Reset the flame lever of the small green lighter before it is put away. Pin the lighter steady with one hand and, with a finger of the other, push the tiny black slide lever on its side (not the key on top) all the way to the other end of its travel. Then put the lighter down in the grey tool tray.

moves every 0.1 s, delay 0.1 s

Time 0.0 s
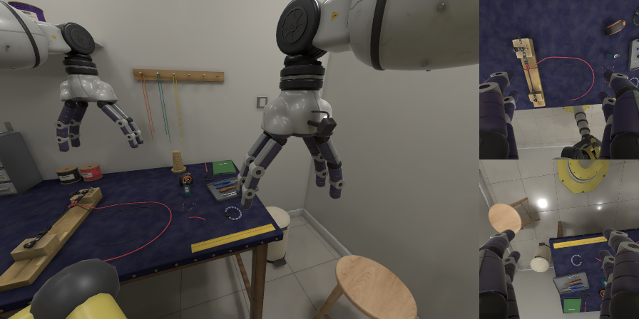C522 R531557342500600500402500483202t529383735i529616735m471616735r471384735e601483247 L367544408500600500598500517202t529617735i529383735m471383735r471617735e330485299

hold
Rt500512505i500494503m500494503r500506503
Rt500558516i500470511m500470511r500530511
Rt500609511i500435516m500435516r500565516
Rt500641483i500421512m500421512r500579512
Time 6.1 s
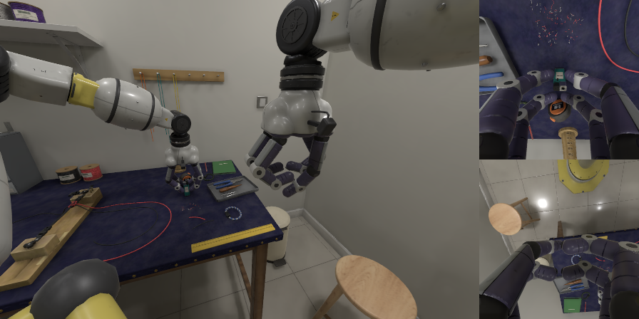C522 R531557342500600500402500483000t500500735i529518673m471518673r471482673e601483247 L432610438495599515405500470021t529524733i529478732m471484730r471516730e363486342

Lt500499501i500501501m500494503r500506503
Lt500492497i500512496m500505498r500495498
L500502500t500482493i500525490m500520491r500480491
Lt500476489i500534483m500530485r500470485
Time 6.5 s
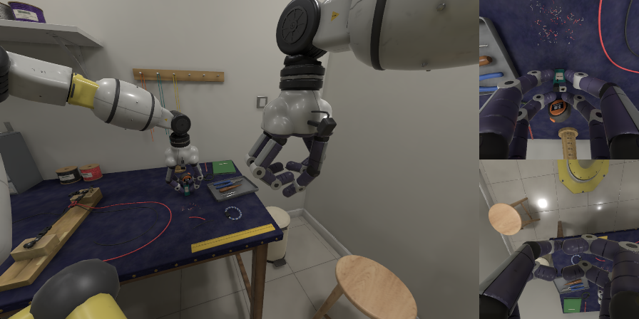C522 R531557342500600500402500483000t500500735i529518673m471518673r471482673e601483247 L432610438495599515405500470020t529523733i529478733m471484731r471516731e362487342

Lt500482492i500526488m500515493r500485493
Lt500480492i500529488m500515494r500485494
Lt500485495i500521493m500508498r500492498
Lt500489497i500515495m500503500r500498500
Lt500488496i500517494m500505498r500495498
Lt500484494i500523491m500510496r500490496
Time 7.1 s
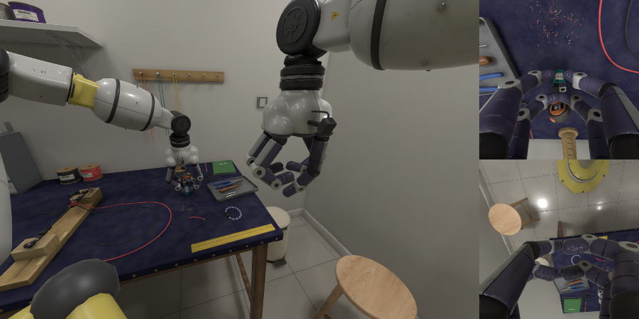C522 R531557342500600500402500483000t500500735i529518673m471518673r471482673e601483247 L432610438495599515405500470019t530523734i529478733m471489730r471511729e363487342

R496501504503499501500 L500493500t500481492i500527488m500515493r500485493
R491501511508498501500 L500480500t500478491i500531486m500518491r500482491e497497495
R484502518514496502500 L508469496498499499500t500476489i500535484m500521489r500479489
R478503524520495503500 L521467490493498497500t500479490i500531486m500517491r500482491
R475506529524494505500 L535475483488496495500t500476489i500535484m500521489r500479489
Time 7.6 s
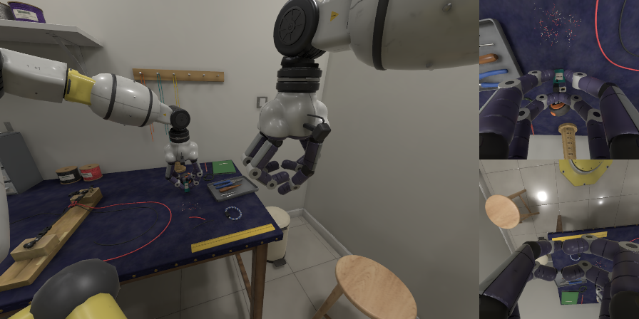C522 R528558346499600509402501480000t500500735i529518673m471518673r471482673e602482246 L432603437496599514405500470018t530522733i529478733m471490729r471510729e362486340

R474506531526493505500 L544486479485495494500t500475489i500536483m500522489r500477489
R473505532527493506500 L548494475484495494500
R473505532527493506500 L549496475484496493500e523509523
R473505532527492507500 L549496475483495492500e520512523
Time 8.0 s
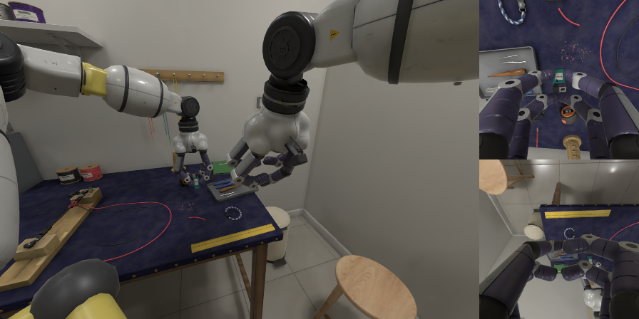C522 R516560360493591541404505472000t500500735i529518673m471518673r471482673e604479241 L449596428503600496407501464018t530522733i529478733m471490729r471510729e370485345

R472505532527492507500 L549496475483495492500e520513523
R475511532523493506500 L548497475483495492500e520513521
R477517533518494505500 L546497476484495492500e518514520
R482522534512496503500 L541498479486496493500e514514517
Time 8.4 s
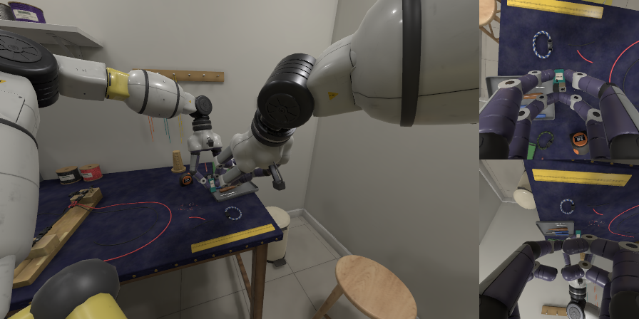C522 R505562376483572568407510466000t500500735i529518673m471518673r471482673e602476239 L469594416513596475410501457018t530522733i529478733m471490729r471510729e379489353

R488523530 L535498482488497493500e511513515
R492519524503499502500 L528497485490497494500e508511512
R496514518 L520498489492497495500
R497509511502499501500 L513499493
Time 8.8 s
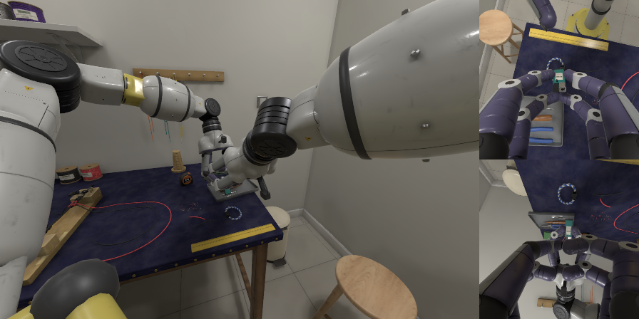C522 R499570388479565573407511464000t500500735i529518673m471518673r471482673e596480246 L484592408521589460412500452018t530522733i529478733m471490729r471510729e386492359

hold
L502500499499500499500
Lt500480492i500529488m500516493r500485493
R500501501 L500501500499500499500t500486495i500521492m500508497r500492497
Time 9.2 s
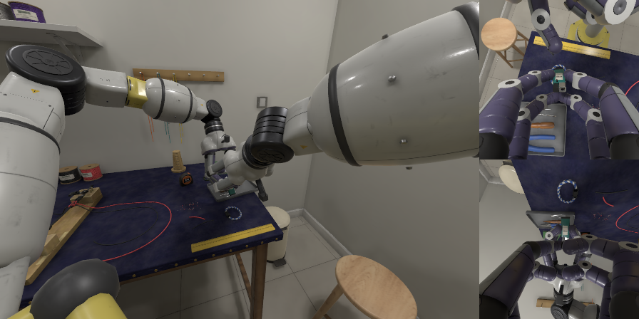C522 R498572391478563574408511463000t500500735i529518673m471518673r471482673e595482248 L488591406524587457413500451018t530522733i529478733m471490729r471510729e386494360

R498504505 Lt500490496i501515495m500503499r500498499
R494509512
R491514517
R490515517
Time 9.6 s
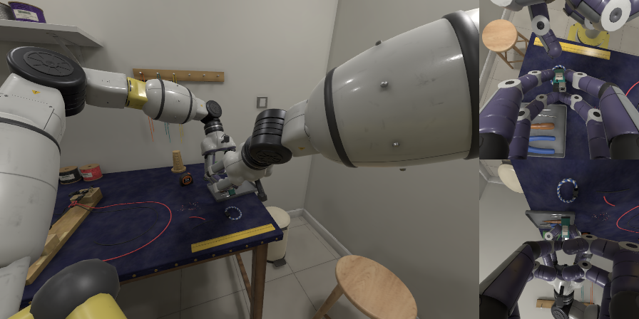C522 R497574393478563574408511463000t500500735i529518673m471518673r471482673e594483250 L488591406525586456413500451019t530522734i529478734m471489730r471511730e386494360

R492511513
R494508509e488503507
R495506506e491500503
R496503503e494500502
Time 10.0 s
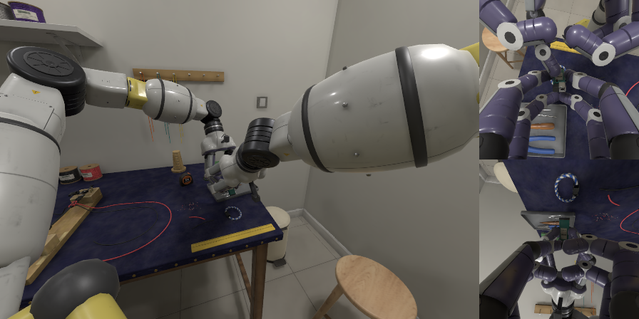C522 R494579399478564574408511463000t500500735i529518673m471518673r471482673e589488256 L488592406525586456413500451019t530522734i529478734m471489730r471511730e386494360

R498501500
R497500499
R496500498
R495500497
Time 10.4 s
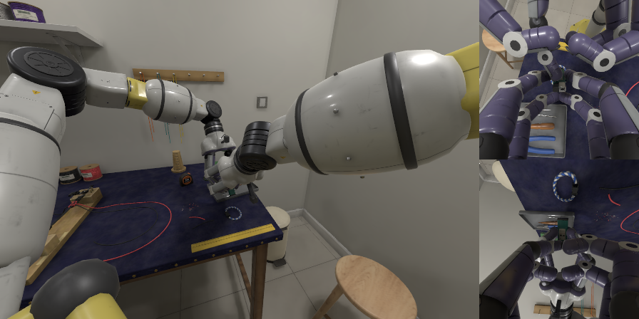C522 R492580399478563574408511463000t500500735i529518673m471518673r471482673e588488256 L488592406525586456413500451019t530522734i529478734m471489730r471511730e386494360

R495500497
R496500497e502504503
R497500498e507508505
R498500498e509509506
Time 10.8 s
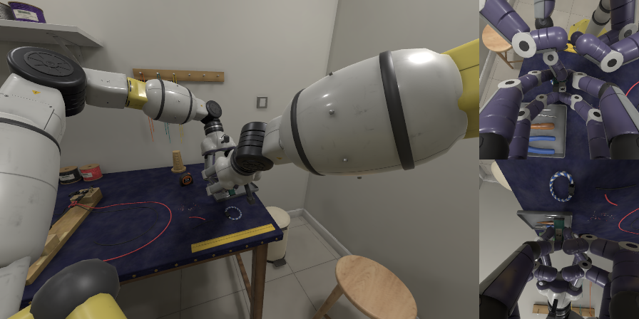C522 R490580398478563574408511463000t500500735i529518673m471518673r471482673e587488256 L488592406525586456413500451019t530522734i529478734m471489730r471511730e386494360

R497500499e507507505 Li501516494
R498500499e503504503
R502498497t500502499
R506493492 Lt499486494i501519492m500507496r500492496
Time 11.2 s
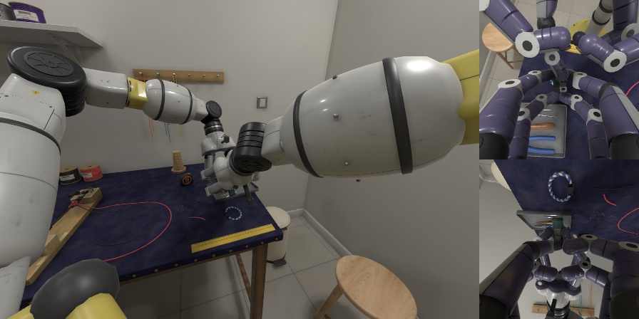C522 R490580398478563574408511463000t500498735i529518673m471518673r471482673e590491258 L488592406525586456413500451019t530523734i529478733m471489730r471511730e386494360

R510488488t500503499 Lt499488495i501515494m500503498r500496498
R512487487t500501500 Li501515495
R511489488 Lt500489496i501516494
R509491490t500499500 Li501516494
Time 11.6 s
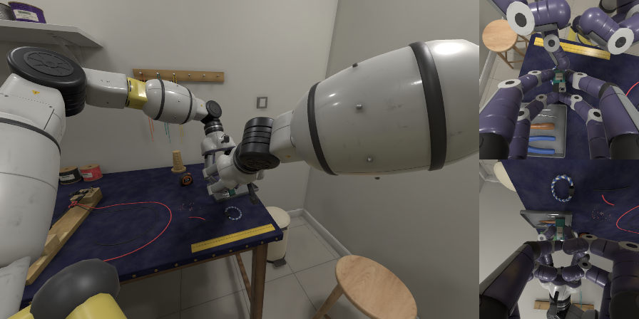C522 R493576393478563575408511463000t500501735i529518673m471518673r471482673e595487253 L488592406525586456413500451019t529522734i529478733m471489729r471511729e386494360

R506494493
hold
hold
hold
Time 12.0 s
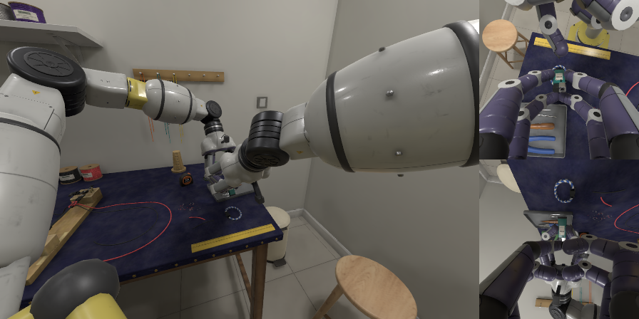C522 R496574391478563574408511463000t500500734i529518673m471518673r471482673e597486252 L488592406525586456413500451019t529522734i529478733m471489729r471511729e386494360

R501498498 L501500501501500501500
R504491490e503491490 L504500508504503501500
R507482480 L508499515509507502500
R512473468498501500500 L513498523514512503500t500488495i501518493m500506498r500495498e524494502
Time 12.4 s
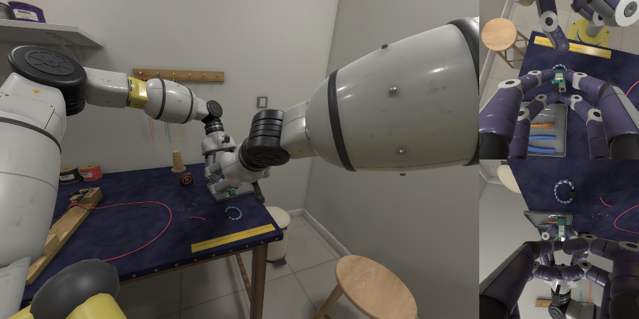C522 R496573389478563574408511463000t500500734i529518673m471518673r471482673e598485250 L488592407524587458412501452019t529522734i529478733m471489729r471511729e387494360

R518472461495502499500 L517497529517514504500t500485494i501522491m500510496r500491496e522500506
R525475461489503498500 L517499533519515505500t500482492i501525489m500513494r500487494e518507510
R530482463484503497500 L516500533519515505500t500479491i501529487m500516492r500483492e513509510
R534486464481504497500 L517500533519514504500t500477490i501532485m500520490r500480490e510510510
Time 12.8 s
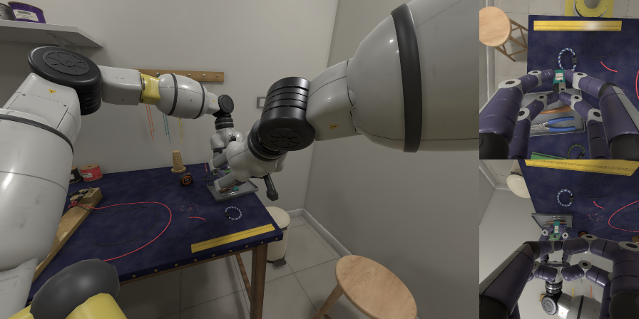C522 R505561372481569570406509466000t500500734i529518673m471518673r471482673e608477236 L494592421511597477404505473018t529522733i529478733m471490729r471510729e398495364

R535487465480504497500 L517500533520514504500t500475488i501536482m500523488r500477488e508510509
R532488467480504497500 L517504534520514503500i501536483e509509508
R528491472482504497500 L517509534518513503500t500474488i501537482m500524488r500476488e508512509
R520494480486503497500 L515515531514510502500t500484494i500524489m500525488r500475488e509511509
